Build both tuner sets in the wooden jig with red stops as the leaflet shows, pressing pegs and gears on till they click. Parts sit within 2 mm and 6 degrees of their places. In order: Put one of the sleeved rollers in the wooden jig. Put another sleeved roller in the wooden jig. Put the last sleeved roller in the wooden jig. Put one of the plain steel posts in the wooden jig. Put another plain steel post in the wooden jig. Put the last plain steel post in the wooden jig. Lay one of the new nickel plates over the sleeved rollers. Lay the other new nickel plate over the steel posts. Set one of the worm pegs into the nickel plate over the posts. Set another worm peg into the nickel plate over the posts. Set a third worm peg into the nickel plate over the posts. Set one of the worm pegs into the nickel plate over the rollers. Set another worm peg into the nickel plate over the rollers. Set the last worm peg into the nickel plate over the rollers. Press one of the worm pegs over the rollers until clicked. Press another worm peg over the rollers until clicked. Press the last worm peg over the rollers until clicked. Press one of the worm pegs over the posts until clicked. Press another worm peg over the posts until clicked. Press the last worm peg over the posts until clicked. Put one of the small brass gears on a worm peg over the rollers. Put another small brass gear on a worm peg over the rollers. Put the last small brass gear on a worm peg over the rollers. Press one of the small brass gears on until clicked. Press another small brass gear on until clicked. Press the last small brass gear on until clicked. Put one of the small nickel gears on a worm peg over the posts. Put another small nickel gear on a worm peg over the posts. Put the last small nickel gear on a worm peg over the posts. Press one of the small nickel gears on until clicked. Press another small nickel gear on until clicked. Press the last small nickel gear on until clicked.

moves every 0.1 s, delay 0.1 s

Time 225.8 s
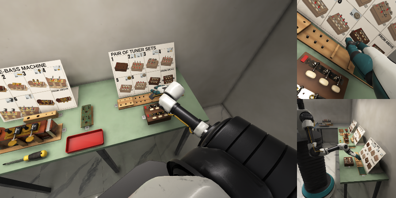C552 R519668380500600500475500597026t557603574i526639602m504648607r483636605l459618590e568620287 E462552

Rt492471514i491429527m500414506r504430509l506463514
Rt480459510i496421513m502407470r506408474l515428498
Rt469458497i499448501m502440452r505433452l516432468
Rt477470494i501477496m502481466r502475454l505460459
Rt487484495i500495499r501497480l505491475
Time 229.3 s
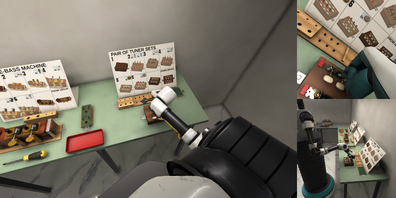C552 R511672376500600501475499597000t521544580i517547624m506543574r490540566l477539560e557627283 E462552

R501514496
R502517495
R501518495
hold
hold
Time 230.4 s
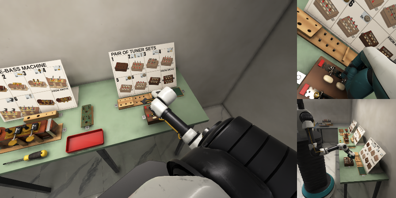C552 R511672376500600500475500597000t521544580i517547624m506543574r490540566l477539560e558626283 E462552

R520491505i500503501
R522499505i500502501
R516504504
R508507502i500501500
R502506500i500499500
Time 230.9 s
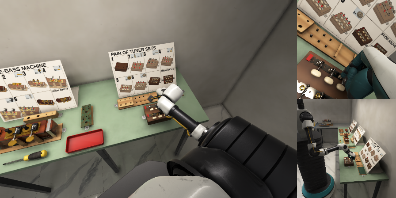C552 R519671378500600500475500597000t521544580i517548625m506543574r490540566l477539560e567622285 E462552

R500507499
R499510498i500499500
R500514497
R501517495i500502501
R501517495i499504501
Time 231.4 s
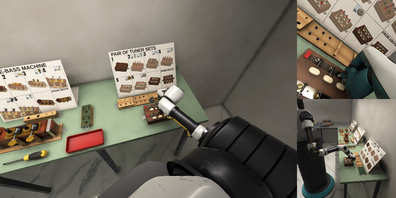C552 R519673379500600502475498597000t521544580i518545623m506543574r490540566l477539560e566623286 E462552

hold
Ri499503501
hold
Ri499504502
R501513495
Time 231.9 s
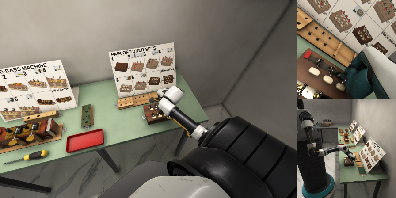C552 R519673380500600503474497597000t521544580i518543623m506543574r490540566l477539560e566623286 E462552

R500505496i499507502
R500498496
R499492498
R500486494500500498500i499505502
R502481487501500494500i500499500
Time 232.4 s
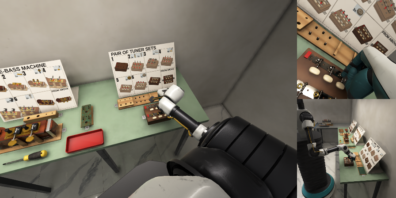C552 R519670377501600500475500597000t521544580i517551625m506543574r490540566l477539560e568621285 E462552

R505480477502500491500
R506478471503500488500
R507480471503500488500
R505484477503500490500i500499500
R503490486502500494500
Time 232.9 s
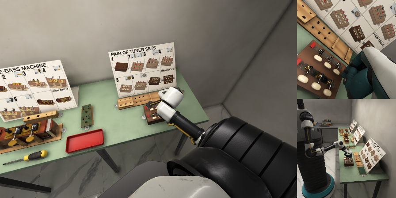C552 R523661366517598505475500597000t521544580i517549625m506543574r490540566l477539560e570622278 E462552

R501495494
R500498498
R499499500499500499500
hold
hold
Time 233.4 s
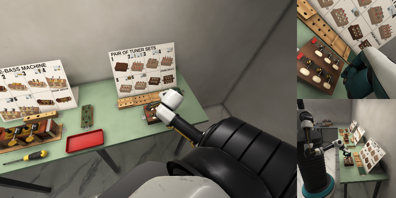C552 R524660365520598505475500597000t521544580i517547624m506543574r490540566l477539560e570623276 E462552

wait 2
Rt500500502i500504501m500500501
Rt499498516i498518504m500501511r500499505l500500501
Rt497482538i499533505m499512533r499502526l501498514
Rt495454540i502545501m498539546r498529551l499510538
Rt496450525i502539497m498559536r498557548l495543546
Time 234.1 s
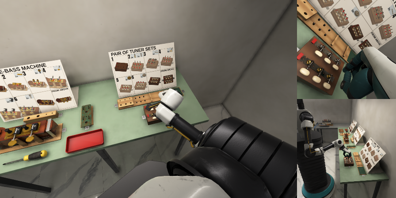C552 R524660365520598505475500597026t518527618i517579629m505556609r489543597l478537578e570623276 E462552

Rt498462506i502523496m499549516r499557526l494564526
Ri503513497m500526502r499539504l496553503
Rt500494498m500509499r500517498l499526493
Rr500508499l500508496
Rr500503499
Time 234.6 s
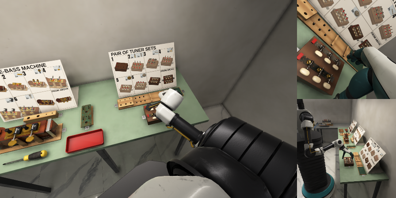C552 R524660365520598505475500597096t516489623i521606624m504606625r488606622l472604603e570623276 E462552

hold
hold
hold
hold
hold
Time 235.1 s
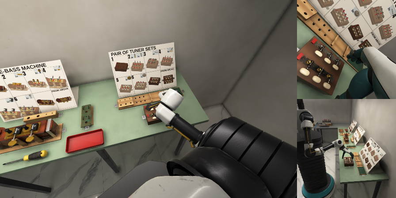C552 R524660365520598505475500597096t515488623i521606624m504607625r488607621l472604602e570623276 E462552

hold
hold
hold
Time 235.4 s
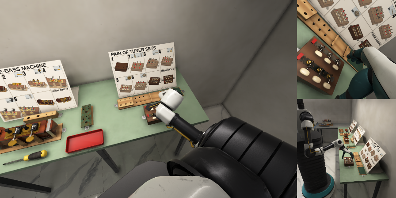C552 R524660365520598505475500597096t515488623i521606624m504607625r488607621l472604602e570623276 E462552

hold
hold
hold
hold
hold
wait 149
done
